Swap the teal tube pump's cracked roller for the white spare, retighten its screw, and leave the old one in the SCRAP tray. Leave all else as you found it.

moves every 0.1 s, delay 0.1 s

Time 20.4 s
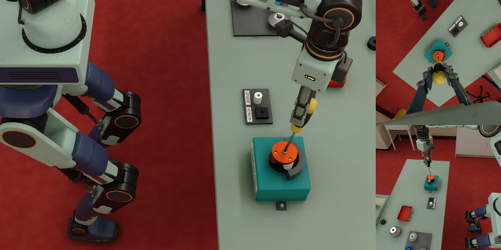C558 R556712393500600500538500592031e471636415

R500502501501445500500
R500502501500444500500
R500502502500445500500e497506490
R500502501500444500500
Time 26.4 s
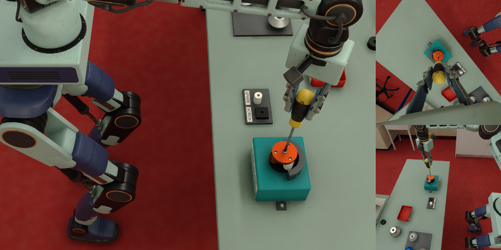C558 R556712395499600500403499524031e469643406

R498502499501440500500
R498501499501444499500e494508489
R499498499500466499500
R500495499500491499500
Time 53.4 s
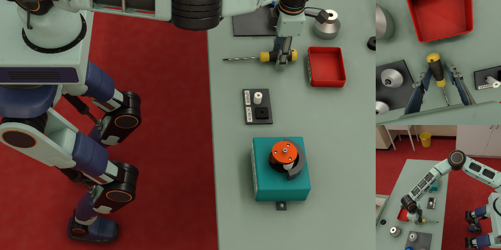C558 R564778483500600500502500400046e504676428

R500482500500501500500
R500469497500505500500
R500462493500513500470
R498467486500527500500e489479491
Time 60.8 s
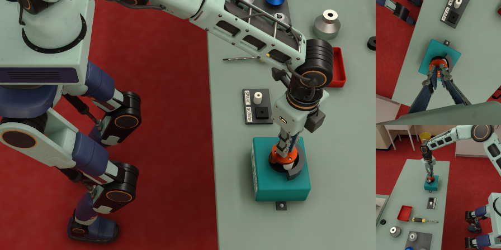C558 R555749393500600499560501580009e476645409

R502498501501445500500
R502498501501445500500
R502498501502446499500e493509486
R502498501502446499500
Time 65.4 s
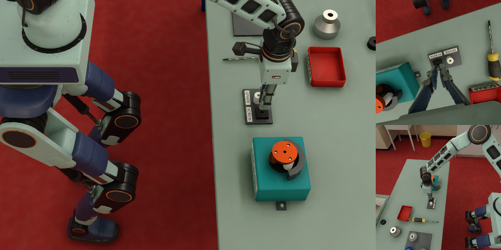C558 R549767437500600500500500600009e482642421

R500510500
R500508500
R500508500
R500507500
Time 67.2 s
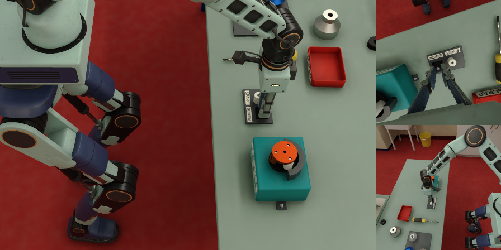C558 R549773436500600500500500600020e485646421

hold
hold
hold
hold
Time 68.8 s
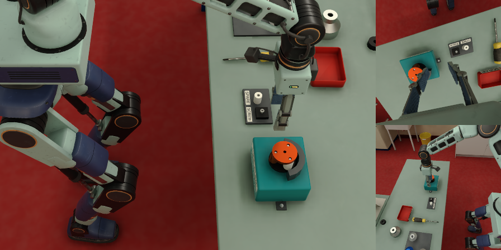C558 R553744409500600501500499600060e472639412

R505496461e501514486
R504501470e502512490
R503507483
R501512494
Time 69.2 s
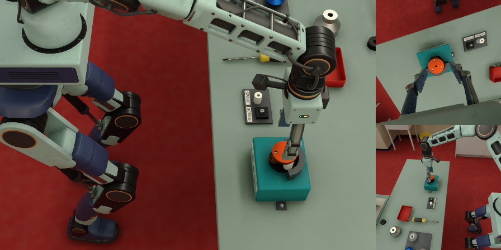C558 R555742394500600501500499600072e473644408

R500509499
hold
hold
hold
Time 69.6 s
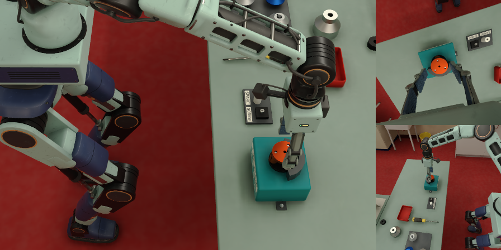C558 R555746392500600500500500600072e473646407

hold
R501505502
R501511503
R500513503
R499512501
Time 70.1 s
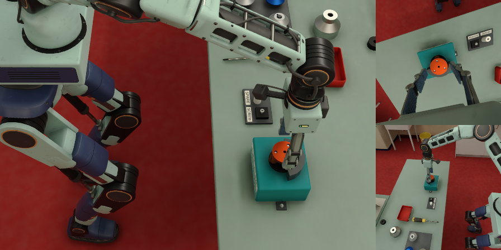C558 R555748393500600500500500600072e474646407

R500507500
hold
hold
R500500501500500500460
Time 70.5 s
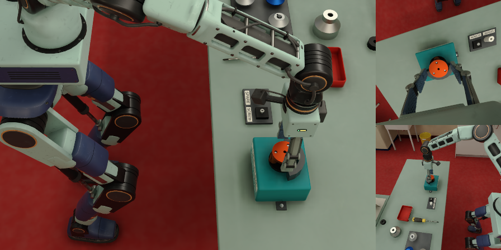C558 R555751393500600500500500600072e475648406

R500500501500500500460
R500500500500500500460
R500500500500500500460
R500500500500500500490
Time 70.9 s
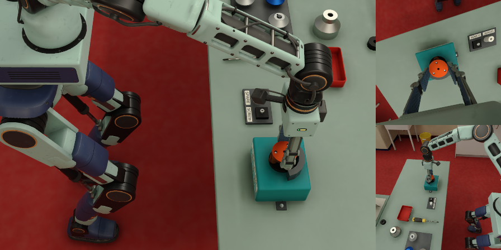C558 R555751393500600500500500600054e475647406

R500500500500500500490
R500500500500500500490
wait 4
R500491499
R500483496
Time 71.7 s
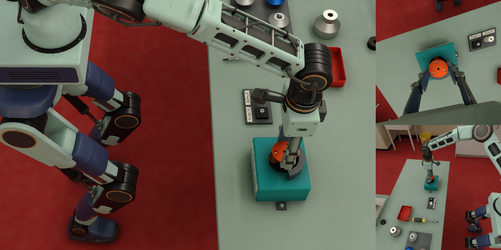C558 R555751393500600500500500600053e475647406

R498480484
R495485470
R493491456e493511485
R491498448e495517482
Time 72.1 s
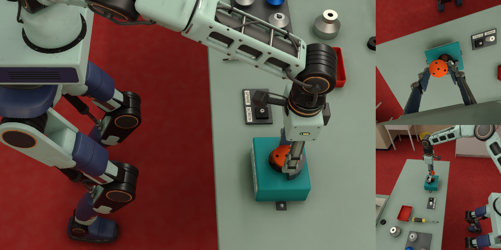C558 R553743384500600500500500600053e473646406

R491505445e498522482
R492513448
R493527457
R495540469
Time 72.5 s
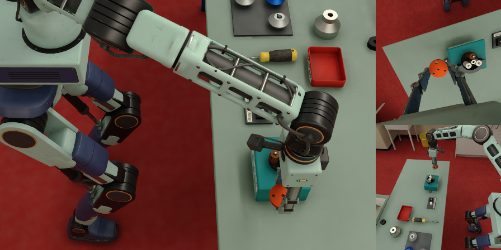C558 R549749359500600501500499600053e472659396

R498548484
R499549494
R500539500
R500525501
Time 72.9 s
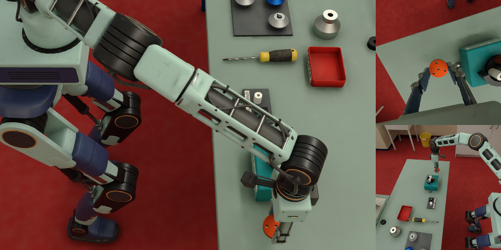C558 R548768355500600500500500600053e474669394

R501511501
hold
R500500500
hold
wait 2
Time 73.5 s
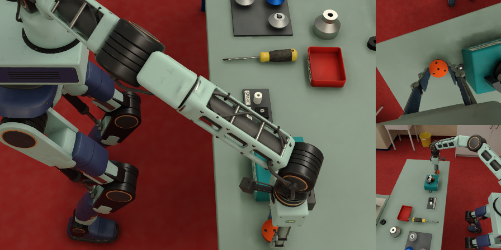C558 R549772355500600500500500600053e475672393

R500505500
R500510500
R500513500
R499511500
R499506499
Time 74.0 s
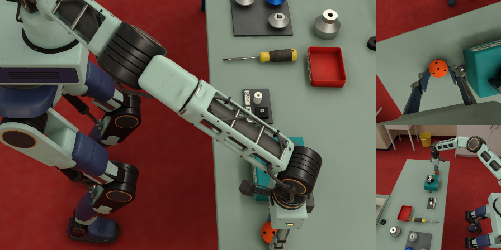C558 R548777355500600500500500600053e476674393

R500502499
hold
hold
R500500501500500500516
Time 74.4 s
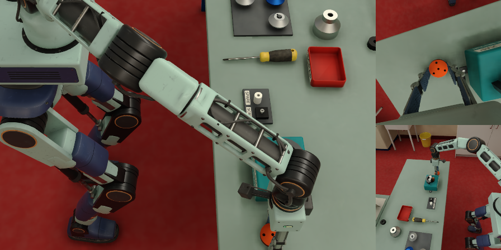C558 R548778355500600500500500600053e476675393

hold
R500500500
Re498503497
hold
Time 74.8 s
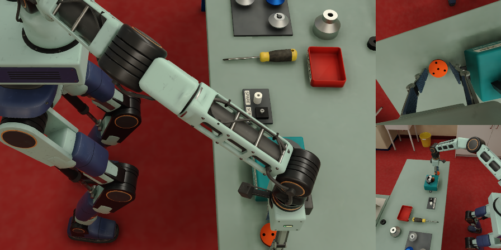C558 R548778355500600500500500600069e476675392

hold
hold
R500493500
R500484500
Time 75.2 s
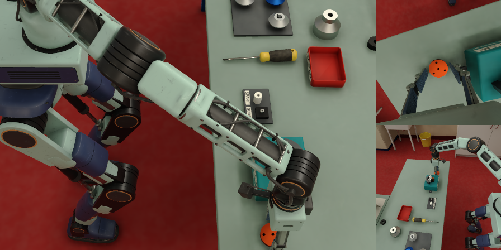C558 R548778355500600500501500600069e476675392

R500471500
R500461501
R500455505
R500455510500500500462
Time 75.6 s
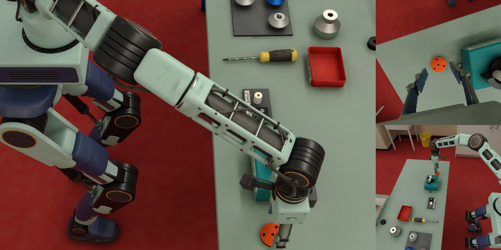C558 R548766355500600500501500600069e474668393

R501460521
R501466532
R501478541e493473512
R502487547e494476512
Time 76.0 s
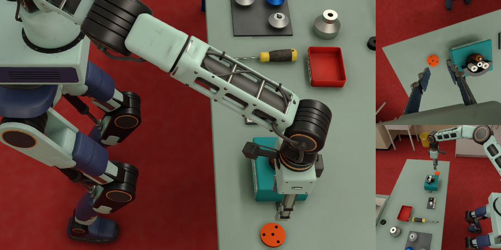C558 R549748364501600499500501600047e471654398

R502493548501499501500
R501494546
R501499540
R501503532
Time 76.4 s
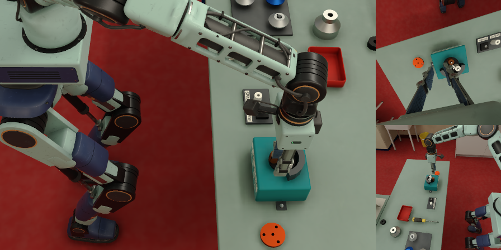C558 R549744384500600500500500600031e469644404

R501509518
R501512506
R500509500
hold
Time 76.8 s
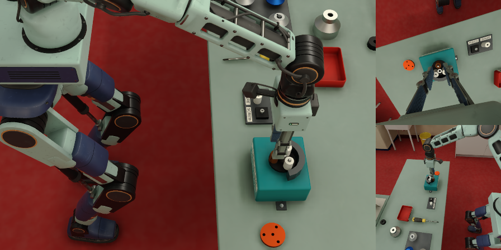C558 R550747393500600500500500600031e470643407

hold
hold
hold
R500507500
R500514500
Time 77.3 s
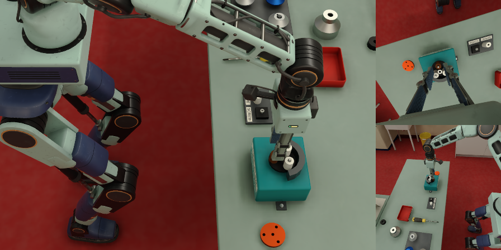C558 R550748393500600500500500600032e470643406

R500518500
R499515501
R499509501
hold
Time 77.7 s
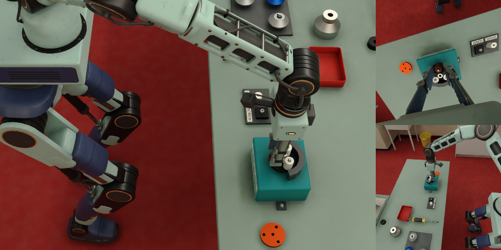C558 R550755393500600500500500600031e472646405

hold
R500500500500500500468
hold
hold
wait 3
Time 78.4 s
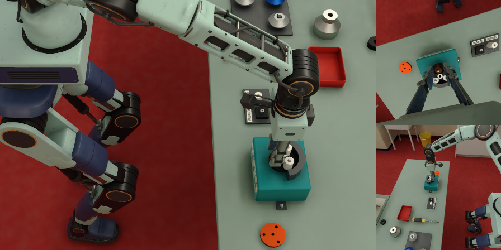C558 R550755393500600500500500600026e472646405

hold
hold
hold
hold
R500492500e496498499
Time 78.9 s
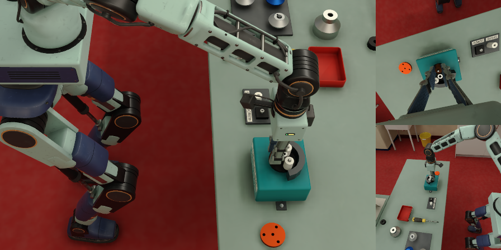C558 R550755393500600500500500600019e472646405

R501482501e494494501
R502471502e494489505
R504466507e495486509
R511475522e503490512
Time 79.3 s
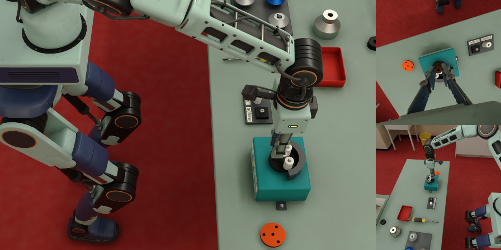C558 R550744395500600500500500600019e470642407

R518488534e512496515
R522498542e518501517
R524500546e520503519
R524500548e521505520
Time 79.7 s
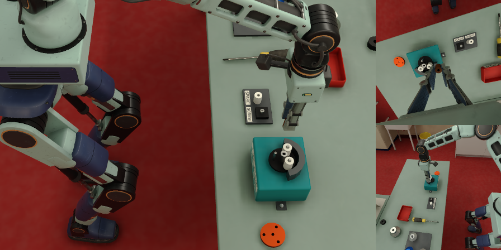C558 R558741409499600500499500600019e475641412

R525500548500500499500e521506521
R524500547e522507521
R525500547e522509523
R524500547e523511524
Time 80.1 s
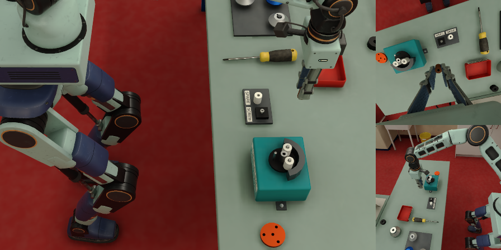C558 R569741430500600500500500600019e484644422

R524500548e523513525
R525500548e523515528
R524501547e522516530
R524502547e522519532
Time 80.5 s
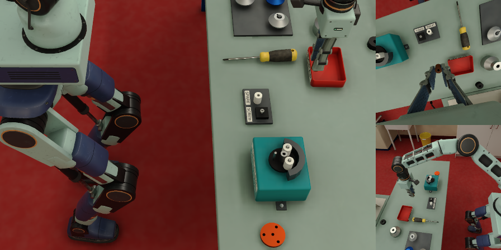C558 R581741454500600500500500600019e497652437

R524504547e523524534
R522515543e522529533
R519527536e519532529
R513539524e514530519
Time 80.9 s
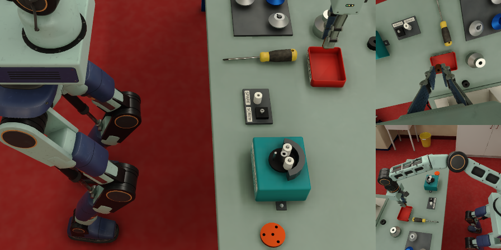C558 R589746471499600500500500600019e504661448

R507544513e511527509
R503537504500500499500
R501523501
R500510500
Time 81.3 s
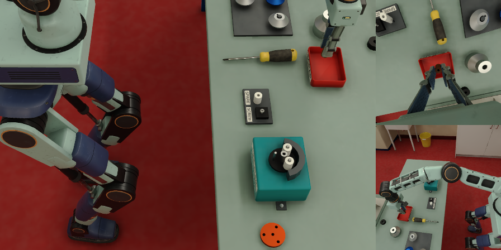C558 R592763476500600500500500600019e509673454

R500503500
hold
hold
R497505495
R494511492
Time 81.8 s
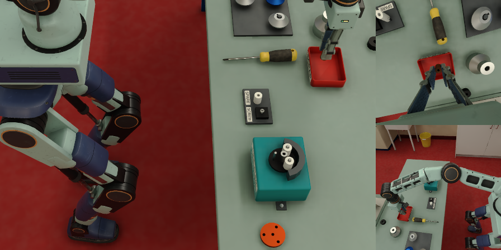C558 R592764476500600500500500600019e509674454

R495517493
R497519497
R499518499
R500512500
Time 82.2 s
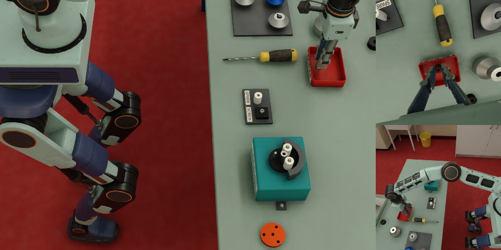C558 R590771474500600500500500600019e509674451

R500506500
hold
hold
R500501500500500500513
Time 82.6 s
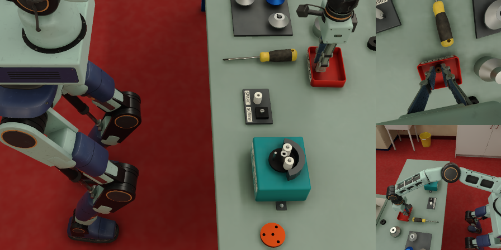C558 R590774474500600500500500600019e510676451

hold
hold
hold
R500499500
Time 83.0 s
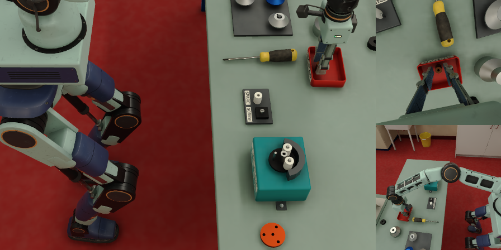C558 R590774474500600500500500600032e510676451

hold
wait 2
R500492500
R498483499
R490479494
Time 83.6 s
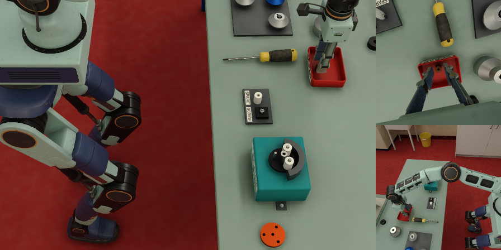C558 R590770474500600500500500600032e509673451

R481482488
R468486480e483464471
R457492474500500501500
R453494471
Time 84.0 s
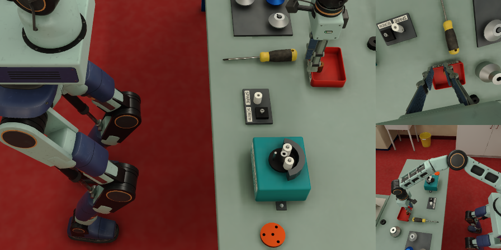C558 R580765467501600500500500600032e504662443

R452494472
R452494471
R454495472e469472477
R458497474
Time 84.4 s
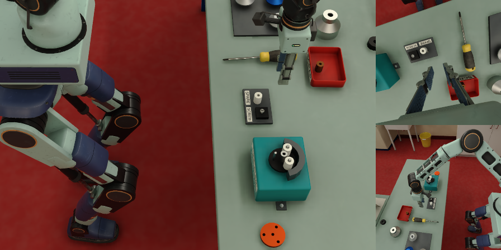C558 R559762454501600500500500600032e491645432

R465501479
R479508488
R491513495
R498511499
